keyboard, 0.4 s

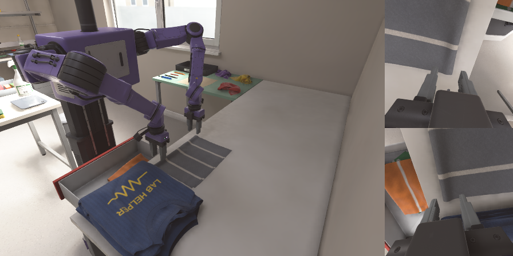R -145 576 750, 0 100 0, 82 0 -58, 42. L 11 576 968, 0 100 0, -81 -1 58, 42. Base. Camera 1416, 0 50 86, 100 0 0

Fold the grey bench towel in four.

R> d15 r16 s11 x1 L> d15 r16 s11 x1
